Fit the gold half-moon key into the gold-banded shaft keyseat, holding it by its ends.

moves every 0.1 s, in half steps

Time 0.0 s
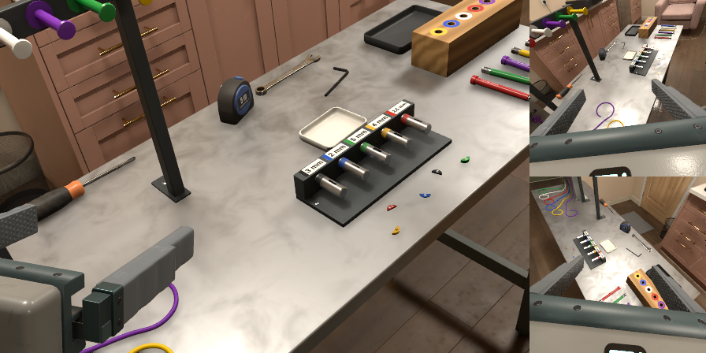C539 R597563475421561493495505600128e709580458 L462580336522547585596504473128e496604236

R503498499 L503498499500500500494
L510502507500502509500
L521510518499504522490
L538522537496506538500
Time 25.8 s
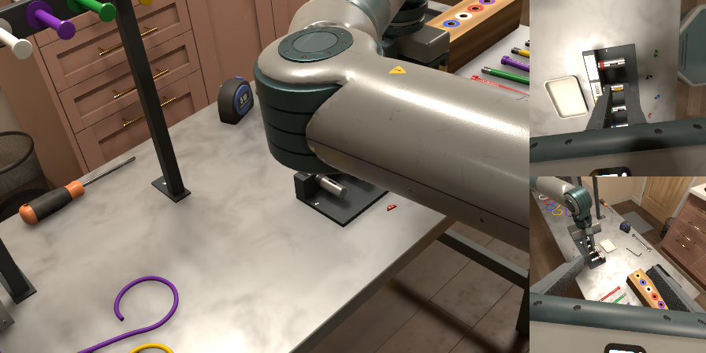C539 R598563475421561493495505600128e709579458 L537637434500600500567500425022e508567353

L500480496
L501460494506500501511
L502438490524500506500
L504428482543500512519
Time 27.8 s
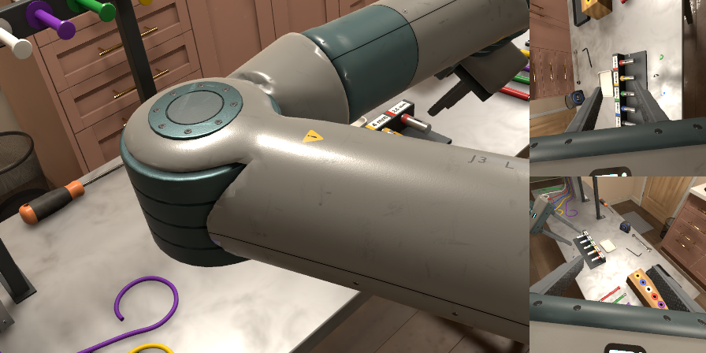C539 R597563475421561493495505600128e709579458 L541610422481577562560558446060e488561326

done
